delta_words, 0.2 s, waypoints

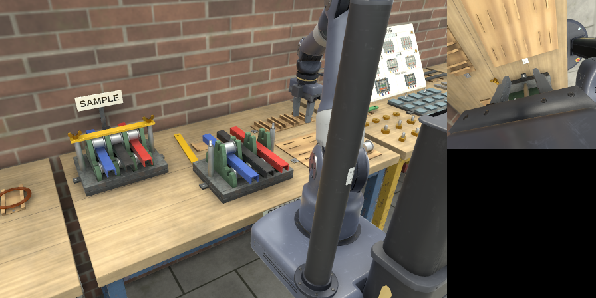R 266 470 1051, -1 100 0, 50 0 -86, 50. Base. Camera 633, 0 50 87, 100 0 0

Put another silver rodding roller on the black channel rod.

R right 126 down 38 away 66 tipaway 0 B500500500
